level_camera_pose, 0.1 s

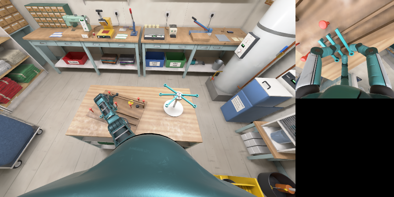R -321 766 435, 0 100 -1, 18 -1 -98, 30, tips 0 -23 152, 20 12 152, -21 12 153. Base. Head 3 55. Camera 1682, 0 82 58, 100 0 0
R420691359500600499518499402030t500500500i500500500m500500500 B500500500 E500500

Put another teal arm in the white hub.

R417692358500600500518500402030t500501500 E501500
